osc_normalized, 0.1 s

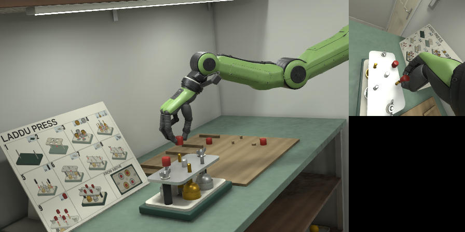R 774 -147 174, 0 0 -100, 100 2 0, 15, tips 15 31 124, 23 62 125, 6 61 125, -11 43 56. Base. Camera 1189 1132 521, -30 -93 -21, -94 32 -10

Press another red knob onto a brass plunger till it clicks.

[-0.001, 0.001, -0.024, 0.000, 0.000, 0.000, 0.99, 0.000, 0.000, 0.000, 0.000, 0.000, 0.000, 0.000, 0.000, 0.000, 0.000, 0.000, 0.000, 0.000, 0.000, 0.000]
